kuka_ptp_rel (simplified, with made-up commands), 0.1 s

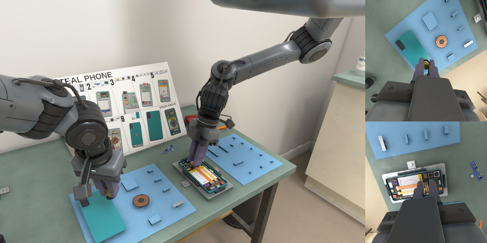R joints 29 30 -81 97 -50 -42 39, 268 -32 46, 0 26 -97, 100 0 0, 17. L joints -9 66 -47 123 -31 -41 54, 226 256 101, 18 -18 -97, -71 -71 0, 14. Torso joints 617. Base. Camera -221 378 521, 71 -52 -47, -57 -82 4

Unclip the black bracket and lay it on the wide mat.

R: PTP_REL {A1 -0.07, A2 -0.10, A3 -0.17, A4 -0.55, A5 0.54, A6 0.22, A7 -0.54}
L: GRIP(0.0)
